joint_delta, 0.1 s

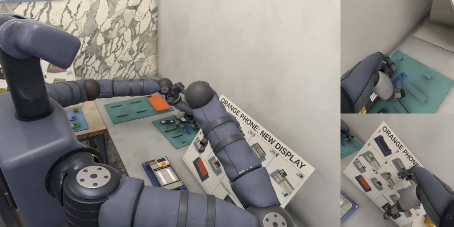R joints 81 50 -57 127 -115 103 -114, 476 -181 237, 0 0 -100, 100 0 0, 96, tips 15 -12 123, 21 106 124, 4 106 125, -13 107 122, -28 104 102. L joints 66 33 -68 74 75 -55 3, 656 127 26, -9 -11 -99, -82 57 1, 17, tips 17 -25 106, 17 -69 108, 6 -43 74, -10 -40 66, -21 -39 59. Torso joints 643. Base. Camera -48 -591 749, 54 65 -54, 78 -63 2

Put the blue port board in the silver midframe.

L494493501483499510484501t500500500i500499500m500500500r500500500l499500499 B500500500
